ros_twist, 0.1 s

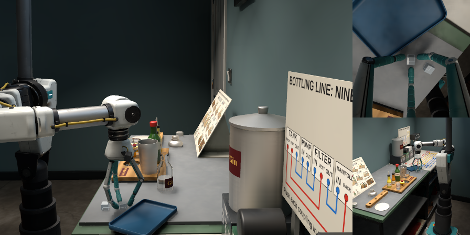R 427 -345 33, 0 0 -100, -100 3 0, 32, tips 0 -23 199, 19 11 199, -19 11 199. Base. Camera 615 -1276 481, -2 98 -19, 100 2 -2

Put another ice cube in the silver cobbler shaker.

twist: {linear: {x: 0.000, y: 0.000, z: 0.000}, angular: {x: 0.01, y: 0.04, z: -0.01}}
gripper: {position: 0.034}
thumb: {thumb_x: 0.000, thumb_y: 0.000, thumb_z: 0.000}
index: {index_x: 0.000, index_y: 0.000, index_z: 0.000}
middle: {middle_x: 0.000, middle_y: 0.000, middle_z: 0.000}
cmd_vel: {linear: {x: 0.000, y: 0.000}, angular: {z: 0.00}}
